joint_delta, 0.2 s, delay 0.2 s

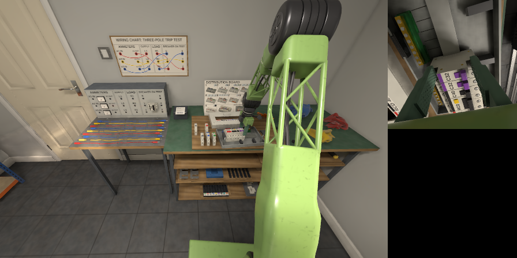R joints 7 37 109 0 34 73, 800 -96 72, 0 0 -100, -99 -16 0, 58. Torso joints 581. Base. Head 3 38. Camera 26 200 694, 78 4 -62, 6 -100 0

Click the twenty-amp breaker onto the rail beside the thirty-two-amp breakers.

R499493499500509501502 B500500500
